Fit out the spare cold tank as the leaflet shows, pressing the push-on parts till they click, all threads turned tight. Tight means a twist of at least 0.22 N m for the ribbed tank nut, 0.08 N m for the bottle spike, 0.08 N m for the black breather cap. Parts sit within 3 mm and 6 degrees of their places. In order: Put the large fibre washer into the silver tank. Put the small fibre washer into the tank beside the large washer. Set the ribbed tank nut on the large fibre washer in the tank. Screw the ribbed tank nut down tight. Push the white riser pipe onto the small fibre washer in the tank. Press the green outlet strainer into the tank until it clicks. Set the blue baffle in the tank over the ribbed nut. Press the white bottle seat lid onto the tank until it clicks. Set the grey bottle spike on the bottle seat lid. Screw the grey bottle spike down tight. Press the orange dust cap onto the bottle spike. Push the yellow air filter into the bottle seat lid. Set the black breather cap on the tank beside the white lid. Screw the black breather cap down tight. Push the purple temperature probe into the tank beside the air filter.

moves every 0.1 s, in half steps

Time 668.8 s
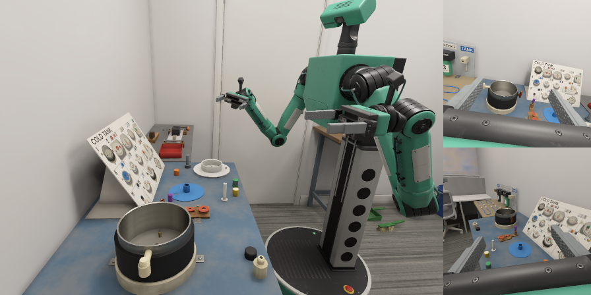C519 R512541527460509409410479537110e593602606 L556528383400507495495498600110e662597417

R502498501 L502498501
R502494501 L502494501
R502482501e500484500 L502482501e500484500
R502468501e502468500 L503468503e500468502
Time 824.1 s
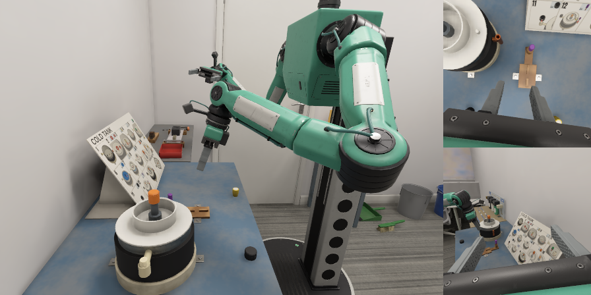C519 R478512539460509409410478537110e569568600 L492574415469595496504506600043e570538350

L580542587499528496500
L580546587501530496500
L579550583503530497500
L578556581506530499500
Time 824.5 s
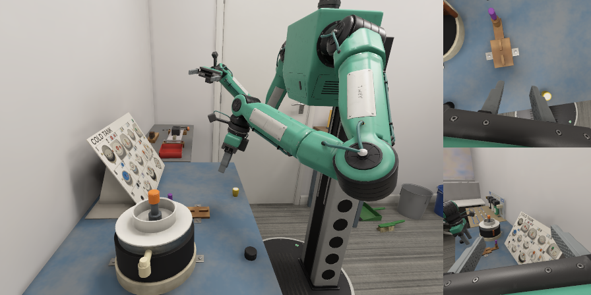C519 R478512539460509409410478537110e569568600 L509585434471596503526505597043e574546355

L576562578506528499500
L565570568506520499500
L550576557504514499500
L528566538
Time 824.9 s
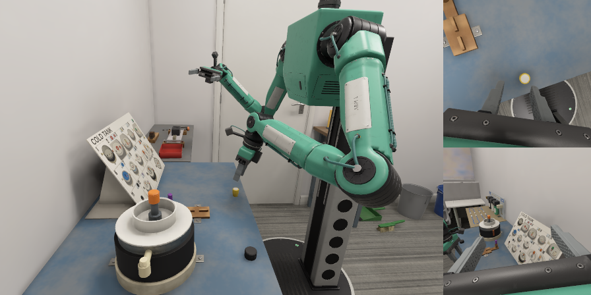C519 R478512539460509409410478537110e569568600 L523600449473596511541501591043e580554361

L511548520502502500500
L502526508
hold
hold
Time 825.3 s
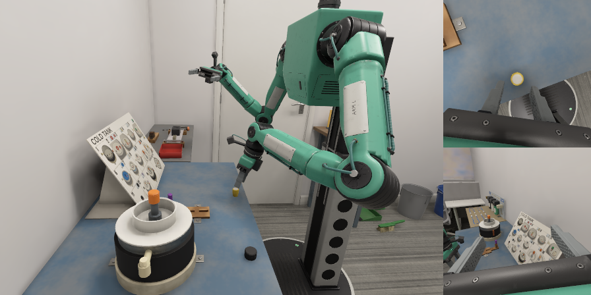C519 R478512539460509409410479537110e569568600 L524607452473596512542500591043e581556363

hold
hold
hold
L501498498
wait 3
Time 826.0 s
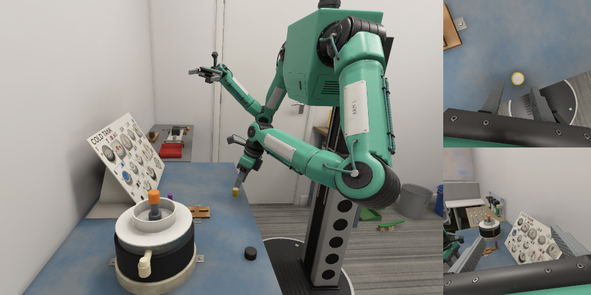C519 R478512539460509409410479537110e569568600 L524606451473596512542500591043e582556363

L497512503
L493528504
L489540505
L489546507
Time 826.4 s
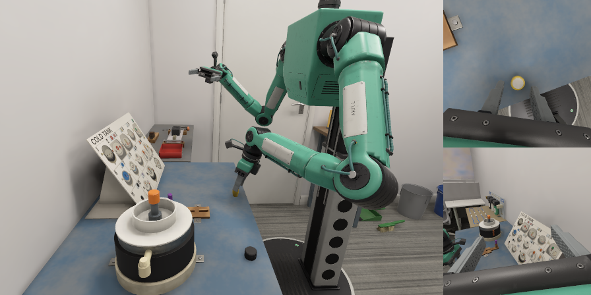C519 R478512539460509409410479537110e569568600 L522612452473596512542500591043e581557365

L491540506
L495526503500500500500
L498512500
hold
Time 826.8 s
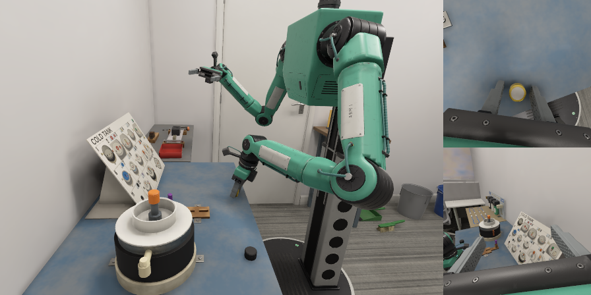C519 R478512539460509409410479537110e569568600 L520618453473596512542500591043e581559367

hold
L502498500500500500460
L502500500500500500460
L502500500500500500467
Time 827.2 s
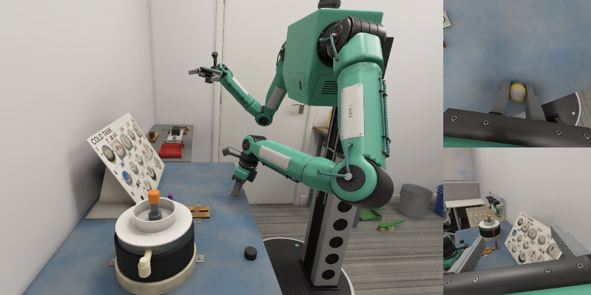C519 R478512539460509409410478537110e569568600 L520618453474596512542500591023e581559367

hold
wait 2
L502476500
L499450496500494500500
L490426486501478496500
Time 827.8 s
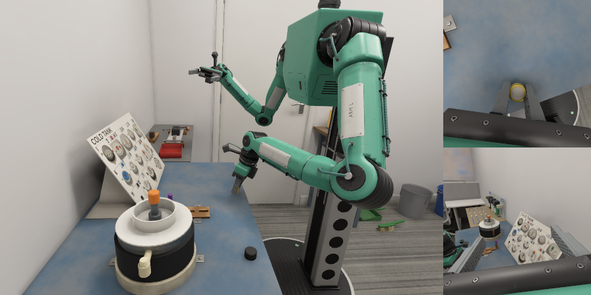C519 R478512539460509409410479537110e569568600 L520613453473596512540500592023e581559366

L481416474502460493500
L470418464505448495500
L464424456507442496500
L459432451508440500500
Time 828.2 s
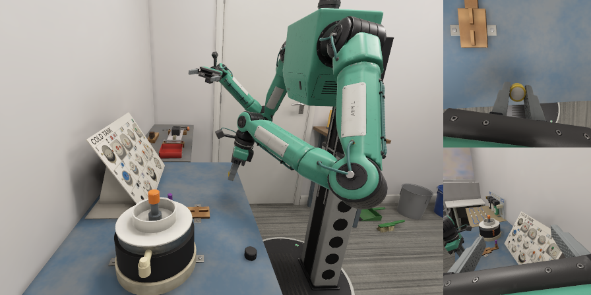C519 R478512539460509409410479537110e569568600 L514596445475597506505495600023e579558366

L453440446509440504500
L450446443512440505500
L449452439511440503500e483482484
L447456437511440503500e474474478
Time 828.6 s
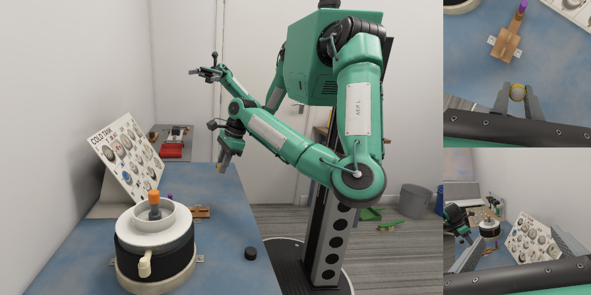C519 R478512539460509409410478537110e569568600 L503584433471596501461487591023e578557365

L444458436511440503500e470468472
L444462434513440503500e474474478
L443466432513440503500e473470476
L446472433511440501500e469474483
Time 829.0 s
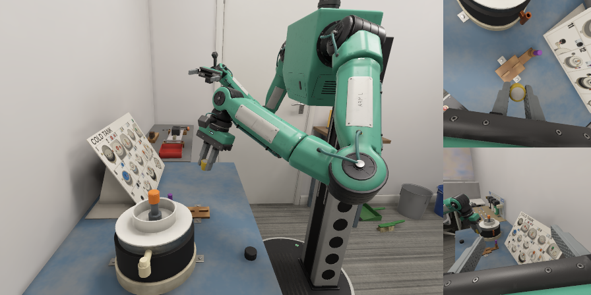C519 R478512539460509409410479537110e569568600 L492577420470595497429479567023e572550360

L446474435508442498500e459466484
L451478436502444491500e443452479
L455482437496446484500e431442480
L458486439491446482500e425440488
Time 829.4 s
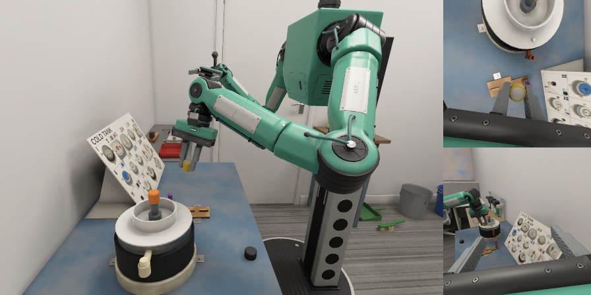C519 R478512539460509409410478537110e569568600 L479572404479597487405483525023e561541355

L458490439486448479500e422440495
L452500434484458479500e427438498
L450508432485468483500e436442502
L464520447489482490500e460466504
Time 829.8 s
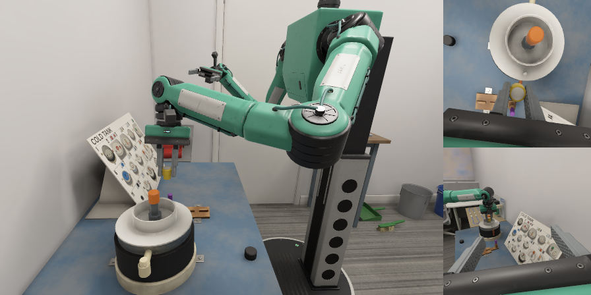C519 R478512539460509409410479537110e570568600 L468573389501596473400499493023e546528354

L480528470
L493518489
L500504498
hold
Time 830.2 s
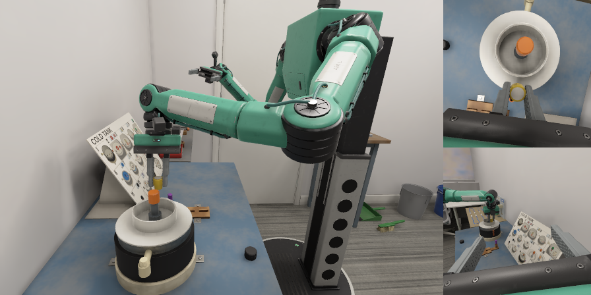C519 R478512539460509409410478537110e570568600 L465576385502596471400500490023e544527355

hold
hold
hold
L504512501
L504524501
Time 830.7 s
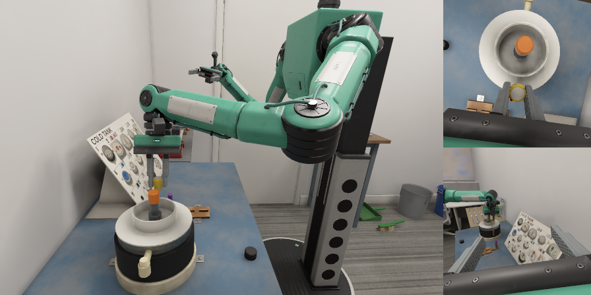C519 R478512539460509409410478537110e569568600 L465577385502596471400499491023e544527355

L504532501
L502532500
L502528501500500500500
L502520501
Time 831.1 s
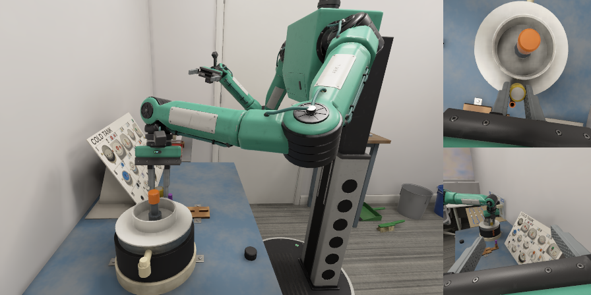C519 R478512539460509409410478537110e569568600 L465584385502596471400500491023e545529356

hold
hold
L502512501
L502522501
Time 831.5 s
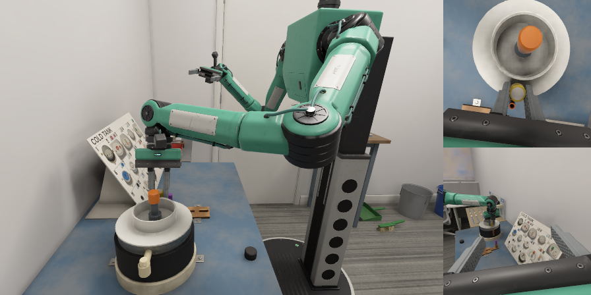C519 R478512539460509409410478537110e569568600 L465587385502596471400499491023e545530356

L504524501
L504524501
L504526501
hold
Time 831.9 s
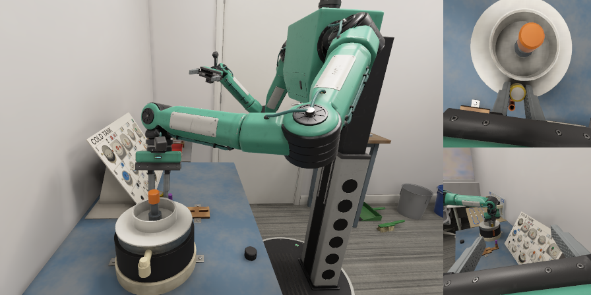C519 R478511539460508409410478537110e570568599 L465588385502595470400499490023e545531357

hold
hold
hold
L504518501
L504512501
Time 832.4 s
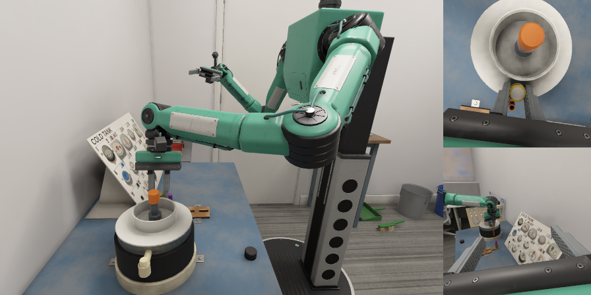C519 R478512539460509409410478537110e569568599 L465588385502595470400499490023e545531357

L504504501
L504498501
L504496501
hold
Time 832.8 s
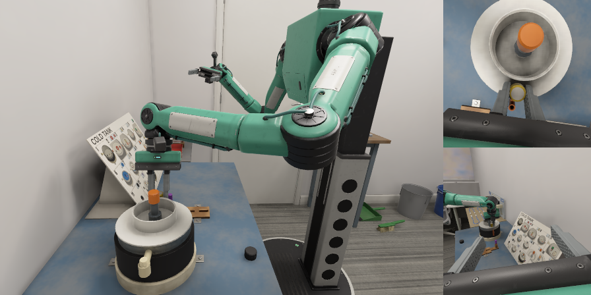C519 R478512539460509409410479537110e569568600 L465588385502596471400500491023e545530357

hold
L504494501
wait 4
L504494501500500500510
L504496501
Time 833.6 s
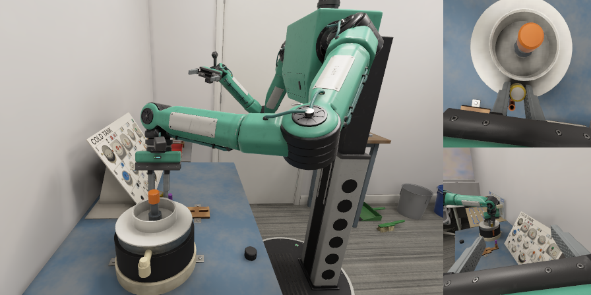C519 R478512539460509409410479537110e570568600 L465588385502596471400500491032e545530356

hold
hold
hold
hold
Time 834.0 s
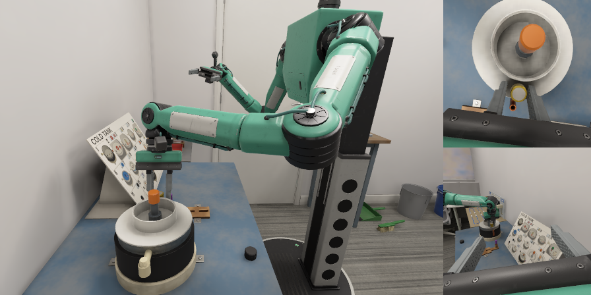C519 R478512539460509409410478537110e569568600 L465587385502596471400500491033e545530356

hold
hold
hold
L502480500
L502460500
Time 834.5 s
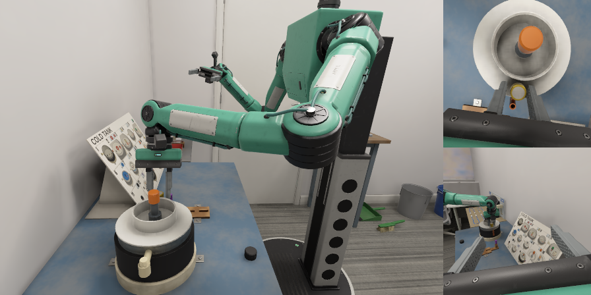C519 R478512539460509409410478537110e569568600 L465585385502596471400500491033e545530356

L510452499500500502500
L522458497503500505500
L546474493513498519500
L567492489521496534517
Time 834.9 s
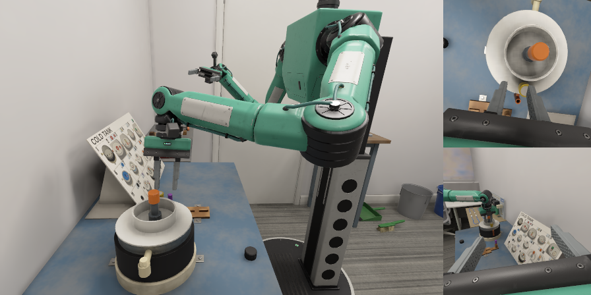C519 R477512539460509409410479537110e569568600 L472578384493597477401490489034e552526350

L584504483521494542500
L593512483517492541500
L599520483510490524500
L603528484506490507500
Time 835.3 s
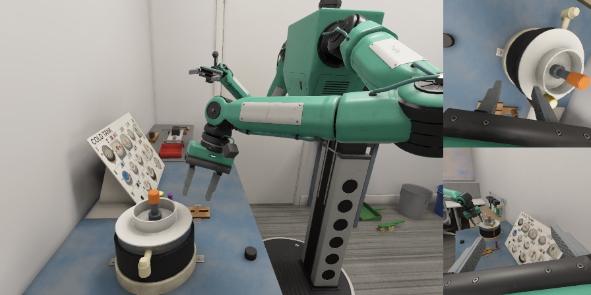C519 R478511539460509409410478537110e569568600 L490580381471595486407469482050e580515335

L601538483501488498500
L602544480500486494500
L605552482508486482500
L604560486515488469500
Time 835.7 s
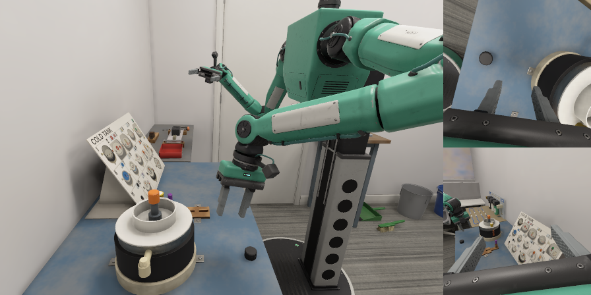C519 R478512539460509409410478537110e569568600 L512590377479597487407476473050e591502331

L588568490520490466500
L569572495521492470500
L541560498514496482500
L518542499507498494500
